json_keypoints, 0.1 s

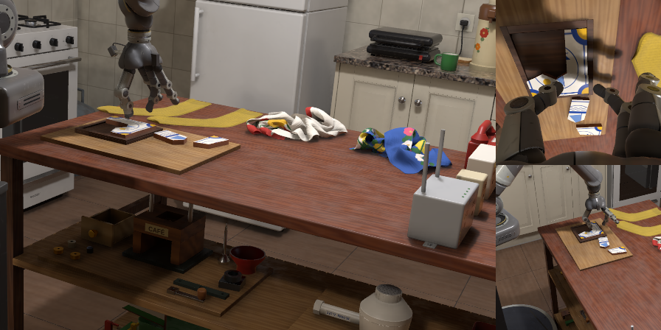R 594 -154 82, 5 -3 -100, 91 -40 6, 55, tips 0 -40 176, 30 111 168, 0 38 178, -30 111 168. Camera -1313 -793 560, 94 17 -30, 20 -98 8
{"arm": {"points": [587.2, -150.6, 201.4, 559.1, -139.0, 79.3, 627.9, -169.4, 83.9], "thumb": [0.0, -40.3, 175.6], "index": [30.3, 111.0, 168.3], "middle": [0.0, 38.4, 178.1], "ring": [-30.3, 111.0, 168.3]}}

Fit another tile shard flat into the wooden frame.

{"arm": {"points": [569.8, -209.6, 202.2, 538.8, -193.0, 81.0, 607.7, -230.5, 83.6], "thumb": [0.0, -41.9, 175.6], "index": [30.3, 121.9, 159.1], "middle": [0.0, 39.7, 178.0], "ring": [-30.3, 121.8, 159.1]}}
